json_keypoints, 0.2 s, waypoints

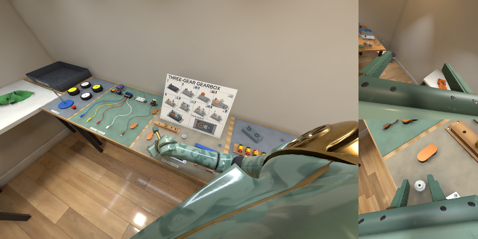R 475 -94 37, 66 18 -73, 25 -97 -1, 39. L 222 634 610, 32 95 -7, 91 -28 29, 110. Base. Head -31 48. Camera 106 -41 640, 57 -34 -75, -52 -85 0
{"right": {"points": [396.0, -115.7, 125.1, 467.6, -65.7, 37.6, 482.5, -122.8, 37.1]}, "left": {"points": [183.7, 521.0, 618.1, 281.1, 616.1, 628.4, 162.2, 652.9, 590.8]}, "base": [0.0, 0.0, 0.000], "head": [-0.546, 0.846]}

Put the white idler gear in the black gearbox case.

{"right": {"points": [395.9, -115.6, 112.3, 467.5, -65.5, 24.9, 482.4, -122.7, 24.4]}, "left": {"points": [183.8, 520.9, 618.1, 281.1, 616.0, 628.5, 162.2, 652.9, 590.9]}, "base": [0.1, 0.0, 0.000], "head": [-0.544, 0.846]}
